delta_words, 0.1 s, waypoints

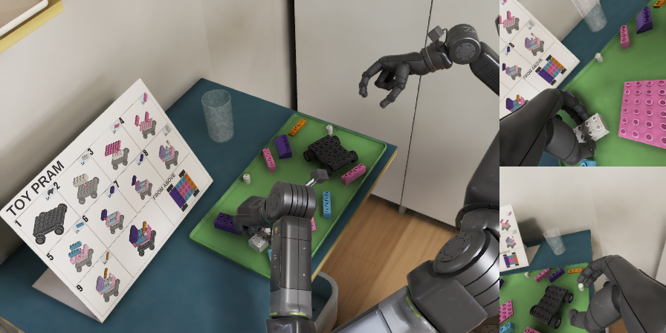R 218 900 1083, -58 64 -50, -65 0 76, 44, tips 15 17 124, 24 76 125, 6 77 125, -10 40 66, -21 39 59. L -54 1008 782, 0 100 0, 72 0 -70, 30, tips 15 -21 124, 24 -66 125, 6 -67 125, -10 -41 66, -21 -39 59. Base. Camera 1034, -6 71 70, 100 8 0

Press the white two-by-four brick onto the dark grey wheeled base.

R right 0 tipleft 1 close 1t500500500i499501501m500500500r500500500l500500500 L right 0 tipaway 0 close 18t501483496i499505498m499508497r500500497l500500498 B499500500
